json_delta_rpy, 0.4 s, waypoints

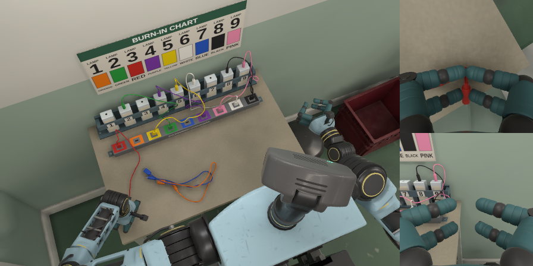R 419 -362 978, 100 0 -8, 0 -100 0, 21, tips 19 -19 109, 19 19 109, -19 19 109, -19 -19 109. L 306 376 811, 0 0 -100, -75 66 0, 0, tips 19 6 107, 19 -8 108, -19 -11 109, -19 10 108. Base. Camera -37 220 2125, 39 -14 -91, -37 -93 -1

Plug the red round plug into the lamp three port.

{"right": {"position": {"x": 0.1, "y": -0.2, "z": -0.2}, "rotation": {"roll": 0.1, "pitch": 0.0, "yaw": 0.0}, "grip": 0.18, "index": {"index_x": 0.0, "index_y": 0.0, "index_z": -0.1}, "middle": {"middle_x": 0.0, "middle_y": 0.0, "middle_z": -0.1}, "ring": {"ring_x": 0.0, "ring_y": 0.3, "ring_z": 0.1}}, "left": {"position": {"x": 29.3, "y": -11.4, "z": 75.9}, "rotation": {"roll": -8.5, "pitch": 5.0, "yaw": 19.1}, "thumb": {"thumb_x": 0.0, "thumb_y": -2.2, "thumb_z": -1.1}, "index": {"index_x": 0.0, "index_y": 5.9, "index_z": -4.4}, "middle": {"middle_x": 0.0, "middle_y": 9.0, "middle_z": -6.0}, "ring": {"ring_x": 0.0, "ring_y": -7.7, "ring_z": -4.7}}}
